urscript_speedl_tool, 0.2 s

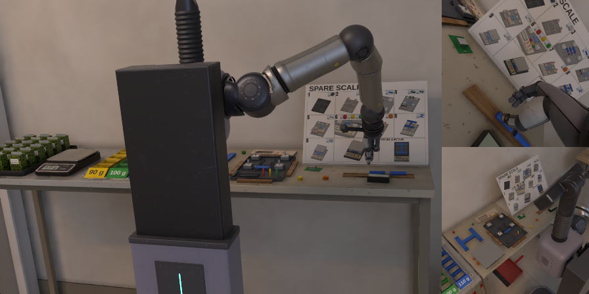R 438 491 1591, -1 100 1, 31 0 95, 22, tips 13 22 104, 19 56 106, 6 56 105, -8 34 55. Base. Camera 550, -2 25 97, 100 8 0

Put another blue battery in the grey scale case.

speedl(in_tool([-0.035, -0.003, 0.062, 0.00, -0.02, -0.01]), a=5)
rq_move(187)
set_thumb([0.000, 0.000, 0.000])
set_index([0.000, 0.000, 0.000])
set_middle([0.000, 0.000, 0.000])
set_ring([0.000, 0.000, 0.000])
set_base([0.000, 0.000, 0.00])
